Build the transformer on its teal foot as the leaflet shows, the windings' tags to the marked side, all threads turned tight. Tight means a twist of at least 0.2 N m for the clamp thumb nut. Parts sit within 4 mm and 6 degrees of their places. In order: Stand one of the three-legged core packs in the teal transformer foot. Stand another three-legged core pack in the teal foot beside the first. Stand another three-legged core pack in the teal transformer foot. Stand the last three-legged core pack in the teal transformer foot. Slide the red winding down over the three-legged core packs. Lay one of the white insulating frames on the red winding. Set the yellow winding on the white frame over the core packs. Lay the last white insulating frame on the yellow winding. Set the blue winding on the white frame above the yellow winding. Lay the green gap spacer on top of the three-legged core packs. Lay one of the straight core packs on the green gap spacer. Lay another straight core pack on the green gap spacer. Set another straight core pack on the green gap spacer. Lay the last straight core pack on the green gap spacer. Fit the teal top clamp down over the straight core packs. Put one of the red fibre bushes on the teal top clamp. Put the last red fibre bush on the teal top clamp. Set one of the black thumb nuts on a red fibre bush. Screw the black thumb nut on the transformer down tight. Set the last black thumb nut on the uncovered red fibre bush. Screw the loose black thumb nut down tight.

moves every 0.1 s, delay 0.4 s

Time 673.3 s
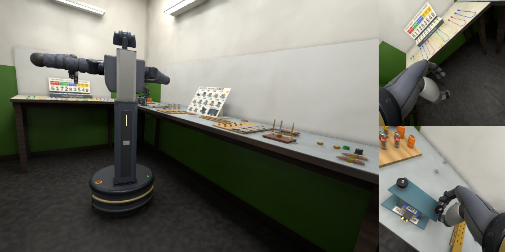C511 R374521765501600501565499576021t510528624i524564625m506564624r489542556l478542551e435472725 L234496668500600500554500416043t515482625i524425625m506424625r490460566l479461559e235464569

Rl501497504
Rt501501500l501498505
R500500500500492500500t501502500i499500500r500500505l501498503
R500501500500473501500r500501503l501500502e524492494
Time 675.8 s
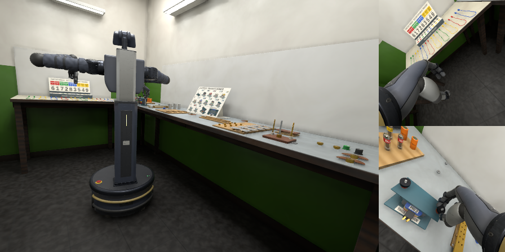C511 R373522765501600502565498576013t505533622i524558624m506564625r490541558l479540552e434472725 L234497668500600500554500416043t515482625i524425625m506424625r490460566l479461559e235464569

Rt514526490i496489496r499502499
Rt514529488i496488496m499484493
Rt509518494i498492497m500490496r500501500
Rt501503499i500498499m500498499r501499500
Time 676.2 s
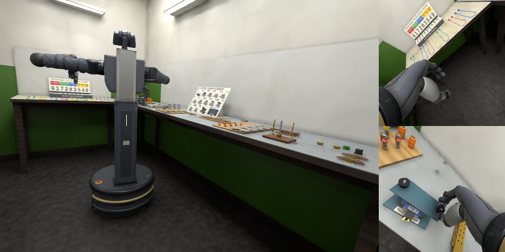C511 R373522765501600501565498576015t510532623i525559624m506564625r490542556l478541551e434472725 L234497668500600500554500416043t515482625i524425625m506424625r490460566l479461559e235464569

Rt500499500i501501500m500501500
Rt500498500i500503500m500503500r500499500
Rt501497500i500504500m500504500
Rt501494500i500506500m500507500r500499502l500499501
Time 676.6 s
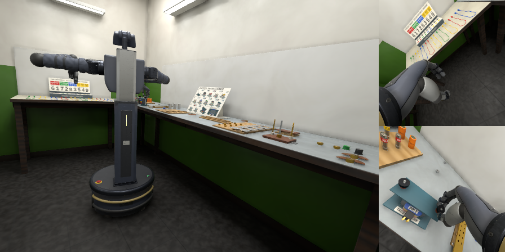C511 R373521765501600501565498576016t510531623i525559624m506564625r490543556l478542551e434472725 L234497668500600500554500416043t515482625i524425625m506424625r490460566l479461559e235464569

Rt503494500i499507500m500504500r500497503
R498500500t503496501i499506501r500499506l501498505
Rt503499501i498503501m500500501l501499504
Ri499502501r500499503l501498504
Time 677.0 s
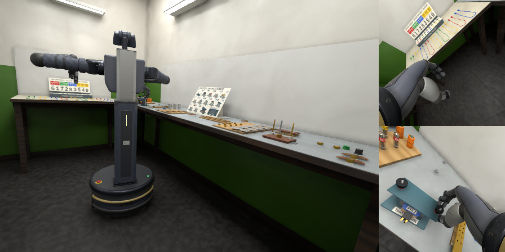C511 R374521765501600501566498575028t511525623i526566624m506570625r491541557l478541551e435472725 L234496668500600500554500416043t515482625i524425625m506424625r490460566l479461559e235464569

R500500500500492501500t502501500i499500500r499501504l500500505
R500500500500472501500t501501500l500500504
R502500500500456500500r500501503
R502499499500449500500
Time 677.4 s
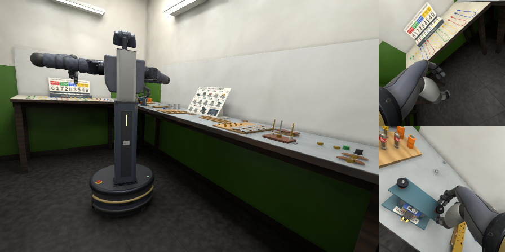C511 R373521765501600501566498575033t514523624i524570626m506571625r491540562l479539556e434472725 L234496668500600500554500416043t515482625i524425625m506424625r490460566l479461559e235464569

R501499499500456500500t500506500i500494500m500495500e537496484
R500499500501475500500t500510500i500490500
Rt500505500i500495500m500494500
Rt500499500i500495500m500494500
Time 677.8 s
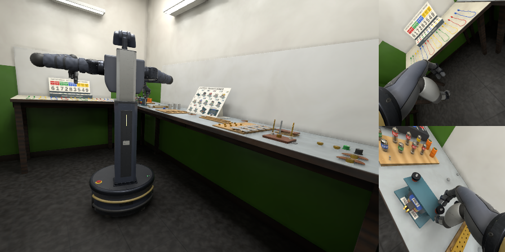C511 R374521765500600501517499599032t515523624i523570625m506570626r490541566l479539559e448471720 L234496668500600500554500416043t515482625i524425625m506424625r490460566l479461559e235464569

Rt501505499i500497499m500498499
Rt503523493i498489497m500492496r500500498l500500498
Rt505539483i497482493m499485492r500500497
Rt507544478i497479491m499482491l501500497
